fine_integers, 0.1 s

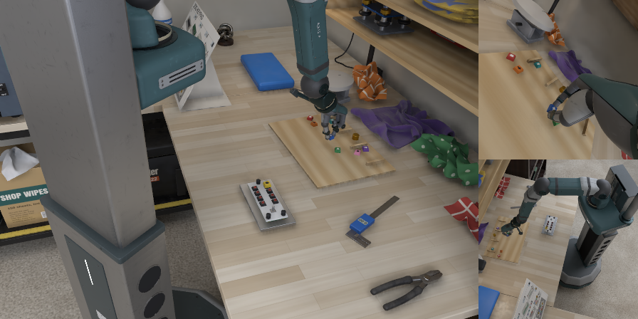R 618 -167 53, 0 -1 -100, 95 -30 0, 3, tips 15 34 124, 16 60 125, 6 44 70. Base. Camera -430 -616 761, 64 49 -59, 62 -79 2
61832,-16682,5324,25309,18500,-36,279,1523,3406,12425,1595,5951,12513,624,4419,6993,0,0,0

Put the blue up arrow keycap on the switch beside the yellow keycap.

56827,-16588,6615,25549,18167,-39,0,1600,4410,12052,1737,4985,12186,621,4414,6797,5,1,-1
